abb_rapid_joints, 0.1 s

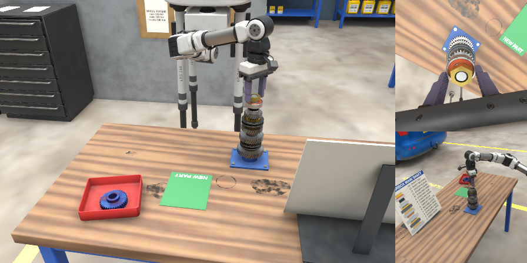R joints 13 108 -76 72 -76 108 18, 758 247 267, 0 0 -100, 72 -70 0, 50. Torso joints 528. Base. Camera 1751 242 726, -84 -16 -52, -18 98 -2
MoveAbsJ [12.8,108.5,-76.4,72.1,-75.8,108.4,17.9], vmax, fine, tool0;
g_MoveTo 50.1;
Set_torso [528.3];
Set_base [0.0,0.0,0.0];

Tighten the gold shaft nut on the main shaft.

MoveAbsJ [12.7,108.4,-76.1,72.2,-76.1,108.5,-11.0], vmax, fine, tool0;
Set_base [-0.1,0.1,0.0];
